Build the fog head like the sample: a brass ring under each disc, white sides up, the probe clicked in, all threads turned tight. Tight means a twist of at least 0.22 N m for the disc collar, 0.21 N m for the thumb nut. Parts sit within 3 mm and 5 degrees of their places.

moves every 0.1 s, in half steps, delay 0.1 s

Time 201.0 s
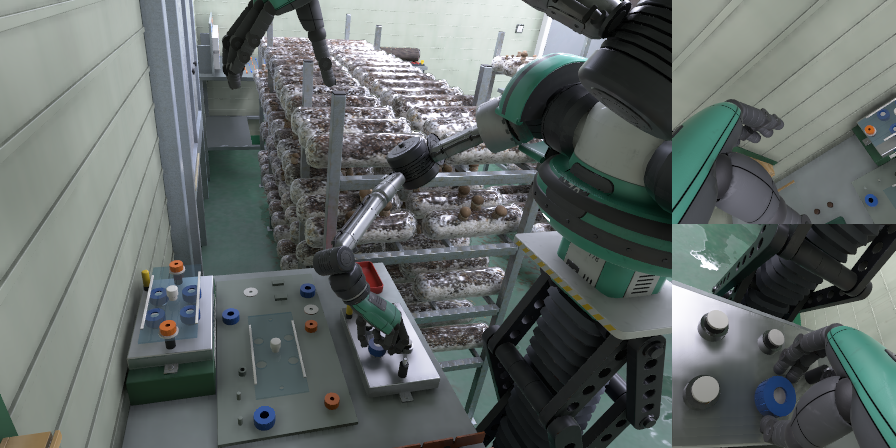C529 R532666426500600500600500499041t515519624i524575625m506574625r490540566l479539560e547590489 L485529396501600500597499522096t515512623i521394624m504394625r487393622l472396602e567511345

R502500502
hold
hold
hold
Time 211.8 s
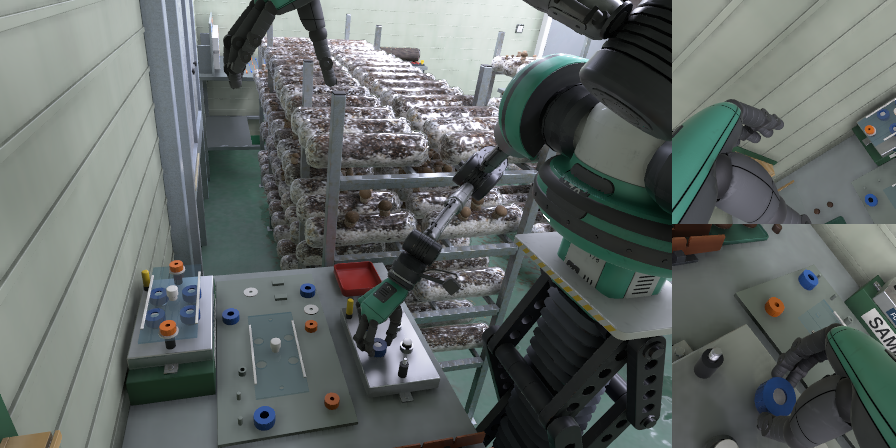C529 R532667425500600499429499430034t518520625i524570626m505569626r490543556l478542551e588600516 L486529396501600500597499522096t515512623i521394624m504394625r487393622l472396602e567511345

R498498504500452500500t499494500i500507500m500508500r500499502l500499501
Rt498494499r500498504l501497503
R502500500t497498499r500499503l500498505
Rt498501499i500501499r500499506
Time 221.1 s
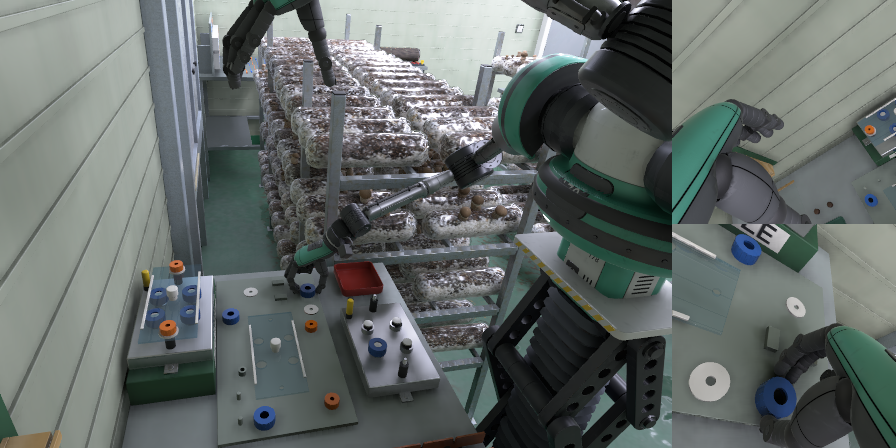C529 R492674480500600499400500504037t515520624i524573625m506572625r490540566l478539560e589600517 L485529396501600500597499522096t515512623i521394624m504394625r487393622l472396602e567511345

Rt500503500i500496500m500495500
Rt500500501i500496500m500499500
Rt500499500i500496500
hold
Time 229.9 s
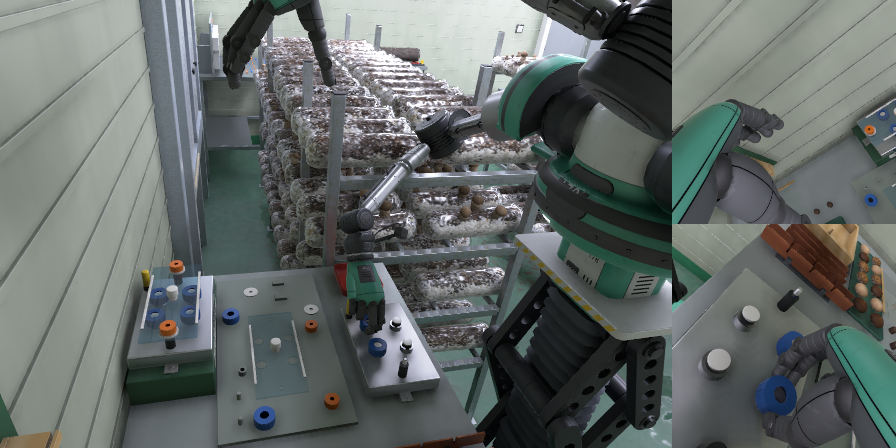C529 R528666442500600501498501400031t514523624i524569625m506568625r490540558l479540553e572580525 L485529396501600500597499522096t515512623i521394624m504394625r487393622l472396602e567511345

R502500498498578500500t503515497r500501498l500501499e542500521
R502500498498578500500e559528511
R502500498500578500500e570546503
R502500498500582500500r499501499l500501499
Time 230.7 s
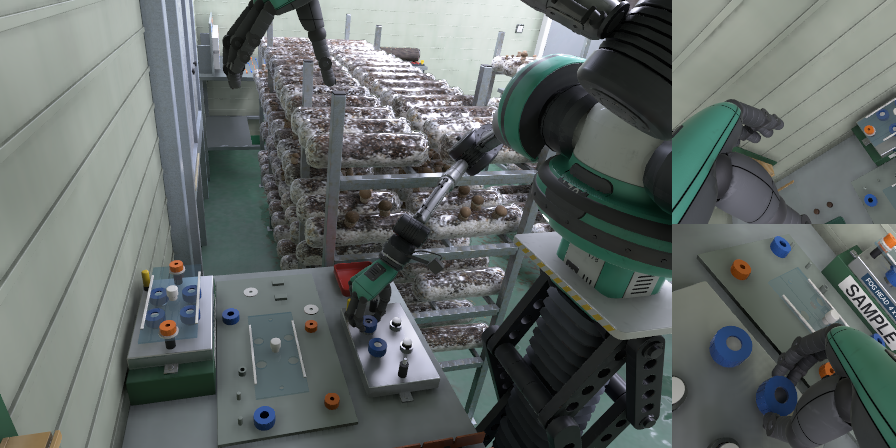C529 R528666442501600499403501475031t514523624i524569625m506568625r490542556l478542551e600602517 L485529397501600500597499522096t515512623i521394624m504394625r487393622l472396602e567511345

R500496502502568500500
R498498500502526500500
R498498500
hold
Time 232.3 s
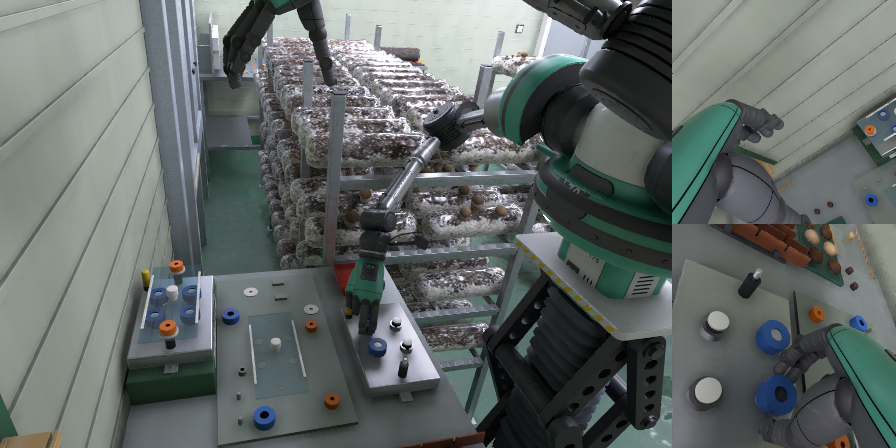C529 R528666443499600501495501400041t516518625i524574625m506574625r490541560l478540554e571580524 L485529396501600500597499522096t515512623i521394624m504394625r487393622l472396602e567511345

R502498496498388500500r500500502
R502498496500382500500r500500502l501500504
R502498498502380500500r500500502l500500502e435528425
R502498498502382500500r500500502
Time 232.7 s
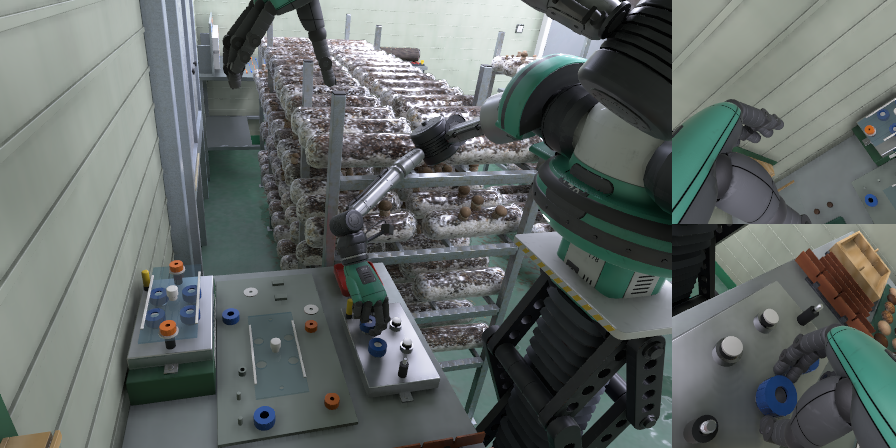C529 R528666442499600499567500426041t515519625i524575625m506575625r490540564l479539559e560587512 L485529396501600500597499522096t515512623i521394624m504394625r487393622l472396602e567511345

R500500500502382500500r500500502
R502500500502382500500
R502498500504398500500
R500498500504442500500
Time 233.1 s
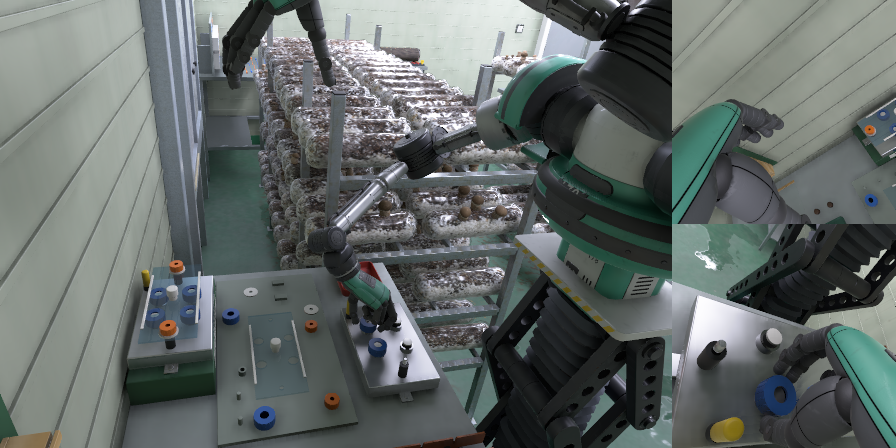C529 R528666442500600498600500499041t515519625i524575625m506575625r490540566l478539559e551589498 L485529396501600500597499522096t515512623i521394624m504394625r487393622l472396602e567511345

hold
hold
hold
hold
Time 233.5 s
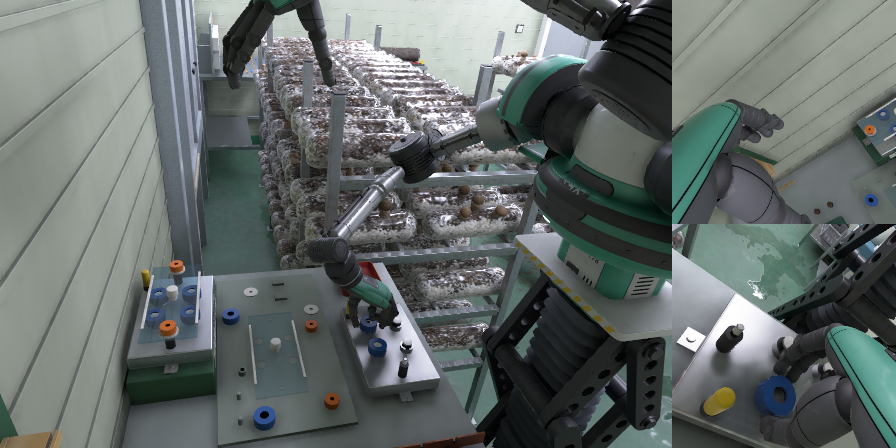C529 R528665442500600500599500515041t515519625i524575625m506575625r490540566l478539559e550589497 L485529396501600500597499522096t515512623i521394624m504394625r487393622l472396602e567511345

Rt500506500i500496500m500495500
Ri500490500
R502500500500502500500t500506500i500496500m500495500
R502500500500504500500t500500499i500495500m500495500
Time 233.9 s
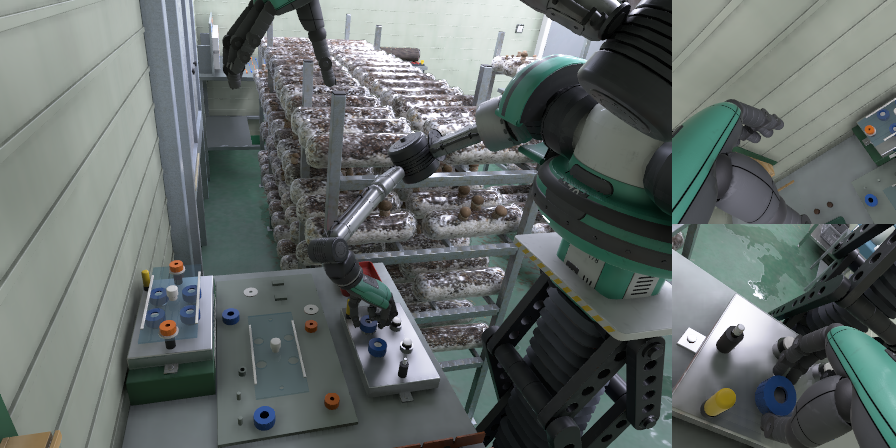C529 R528665442500600500599500515033t515522625i524570626m506570626r490540566l478539559e550589497 L485529396501600500597499522096t515512623i521394624m504394625r487393622l472396602e567511345

Rt501505499i499498500m500498500
R500500500500510500500t501511497i499496499m500497498r500500498l501500498
R500500500500548500500t501514497i499496499m500497498r500500497e511496524
R500500498500588498500l501501497
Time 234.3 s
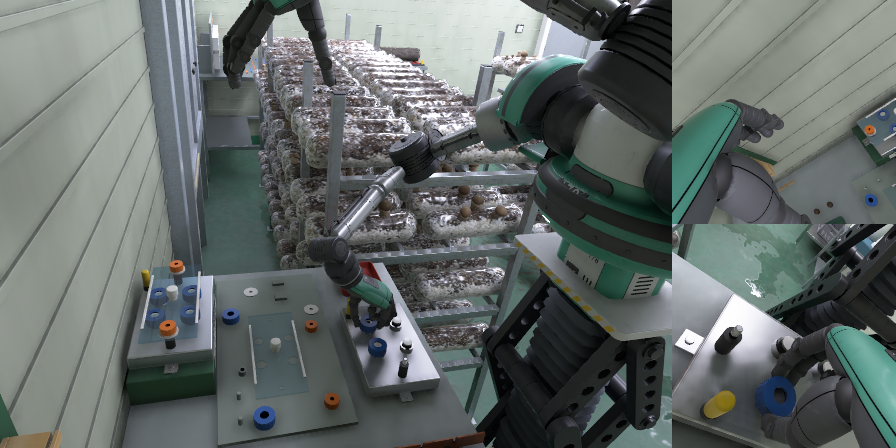C529 R528666442499600500600501500032t514522624i524569625m506569625r490540564l479539558e551589499 L485529396501600500597499522096t515512623i521394624m504394625r487393622l472396602e567511345

R502500498498610498500i499495499m500495499r500500497
R502500500498610500500t502514497i499494498r500500497l501500497
R502498500500586500500t502512498i499494499l500500498
R502498498500558500500t503514497m500495498r500500497l500500498
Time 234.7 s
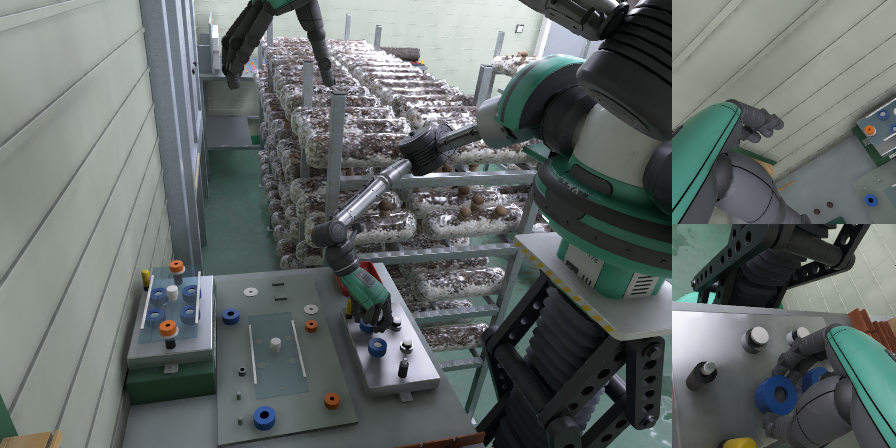C529 R528666443500600501575500434031t513523624i523569625m506569625r490540561l479539555e560588511 L485529397501600500597499522096t515512623i521394624m504394625r487393622l472396602e567511345

R502500498498542500500t503515497i499493499m500494498l500500498
R502500498498538500500t503516497m500494498r500501497l500501498
R502500498500538500500l500501498e517484524
R502500498500542500500
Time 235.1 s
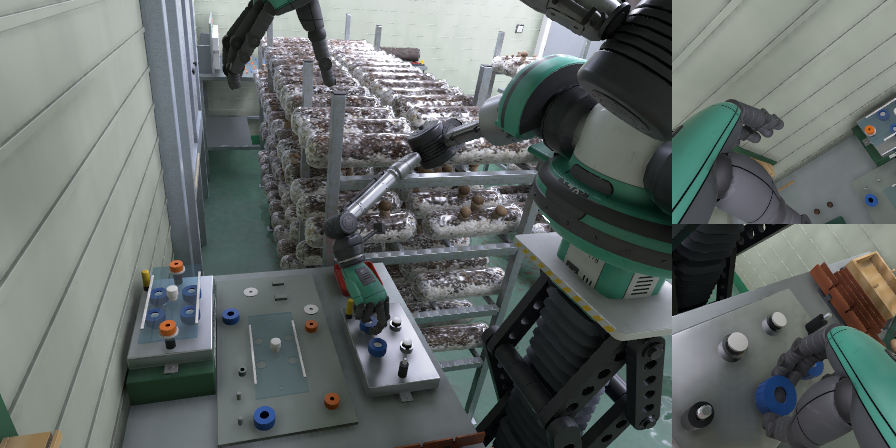C529 R528666442500600500552500415031t514523624i523569626m506568625r490541558l479540552e565586517 L485529396501600500597499522096t515512623i521394624m504394625r487393622l472396602e567511345

R502500500500568500500r500501499l500501499
R502500500500594500500t503515497m500495498l500501499
R502500500500598500500t503516496m500494498
R502500500498588500500r499501499
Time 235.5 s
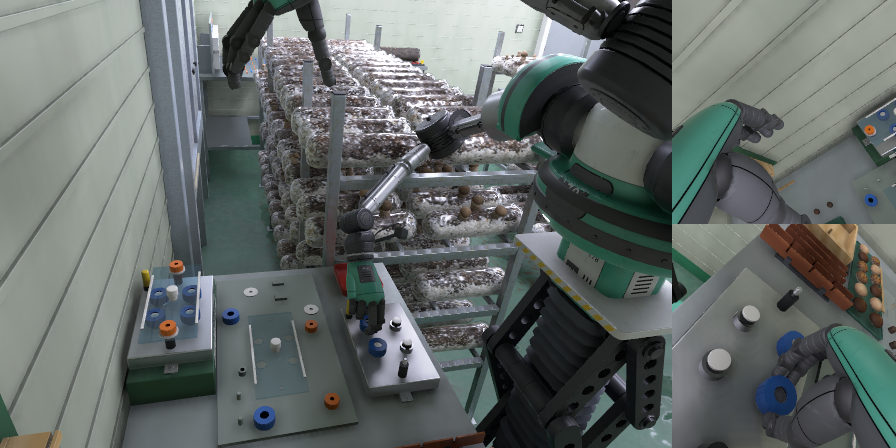C529 R528666443500600501505501400031t514523624i523569626m506569625r490542557l478541551e572580525 L485529396501600500597499522096t515512623i521394624m504394625r487393622l472396602e567511345

R502500498498580500500e544500522
R502500496500578500500i499492498r500501499e559530511
R502500498500580500500e570548501
R502500498500584500500
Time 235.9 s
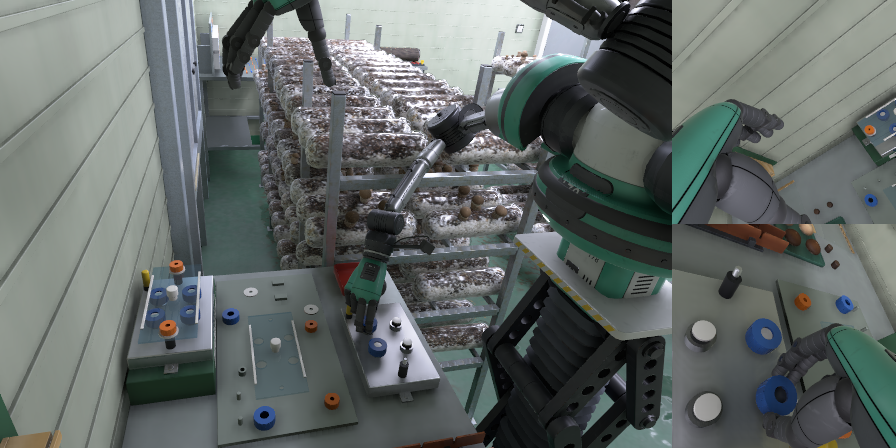C529 R528666442501600500450501413031t513523624i523569626m506569625r490543556l478542551e582584528 L485529396501600500597499522096t515512623i521394624m504394625r487393622l472396602e567511345

R500498498500596500500
R498498498502610500500
R498498500502618502500t506516497
R498498502502606502500
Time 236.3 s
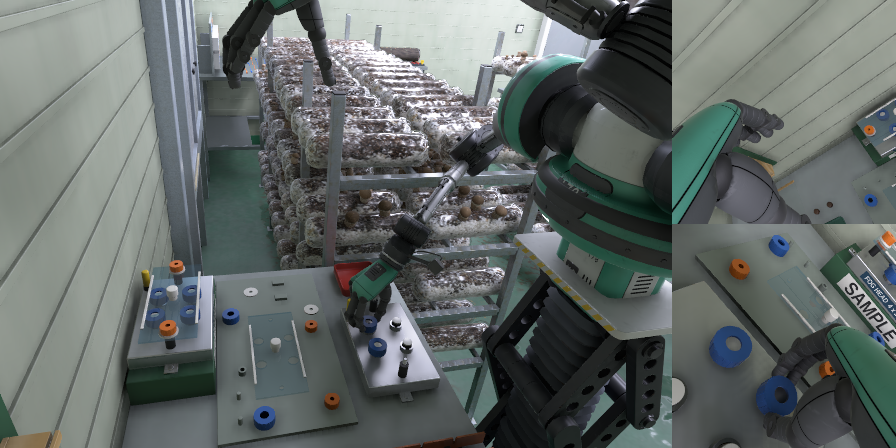C529 R528666442501600499403501477031t514523624i523569625m506569625r490543556l478542551e601602517 L485529397501600500597499522096t515512623i521394624m504394625r487393622l472396602e567511345

R500496502502564500500
hold
R498498500
hold
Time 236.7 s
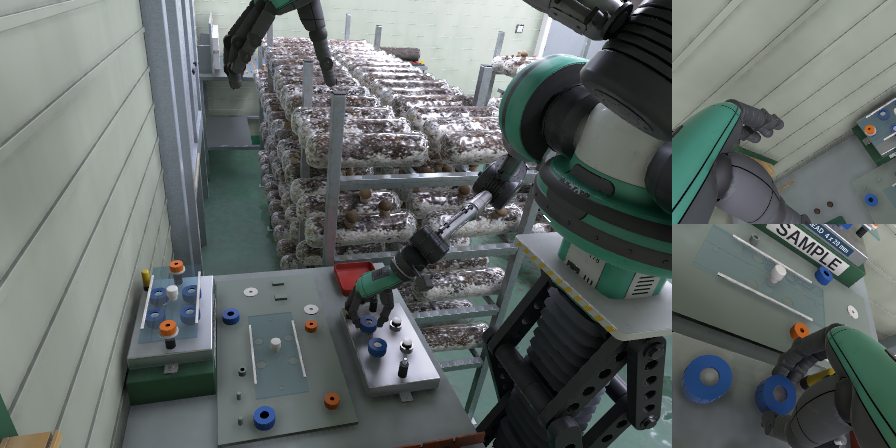C529 R528666443501600499400501504031t515523625i523569626m506569625r490543556l478542551e607609508 L485529396501600500597499522096t515512623i521394624m504394625r487393622l472396602e567511345

R498498500502486502500t501510498i500495499m500496499
R498498498502444502500t500503500i500499500m500499500
R500498496502404500500t499500500i500501500m500501500
R500500496500386500500t500499500i500502500m500502500
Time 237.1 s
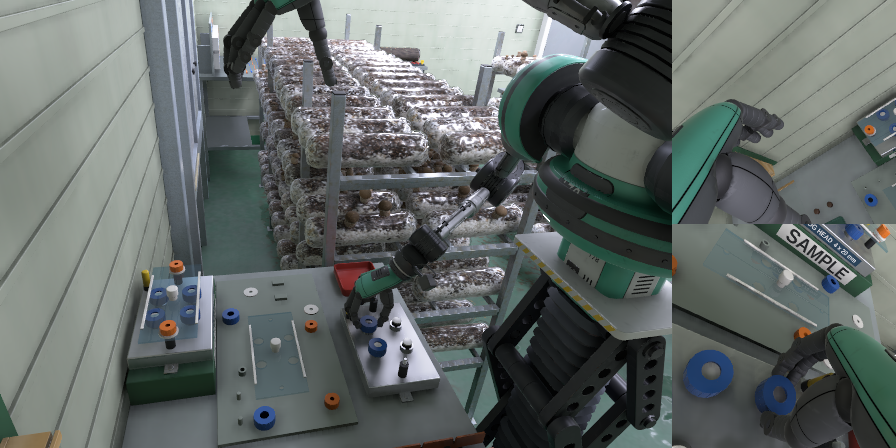C529 R528666442500600501405500468033t515522625i524570626m506569626r490543556l478542551e600601518 L486529396501600500597499522096t515512623i521394624m504394625r487393622l472396602e567511345

R502500498498388500500t500498500i500502500m500502500
R502500502498402500500t500498500i500503500m500502500
R500500504500416500500t499496500i500504500m500504500
R500500502500420500500e427448501
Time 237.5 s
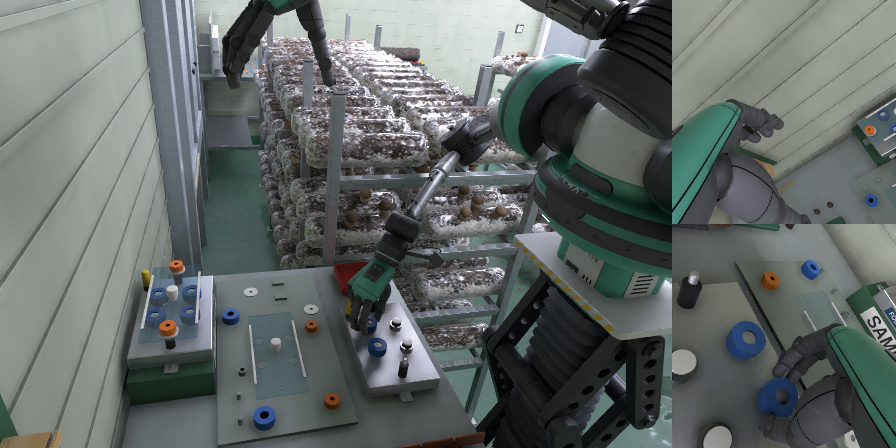C529 R528666442500600501449501414039t516519625i524573626m506573626r490543556l478542551e581583527 L485529396501600500597499522096t515512623i521394624m504394625r487393622l472396602e567511345

R500500502500420500500t500499500r500500503l501498502e435466490
R498500502500420500500r500499504l501497503
R500500498498414498500r500498507l500498505
R502498498498398498500t500501500
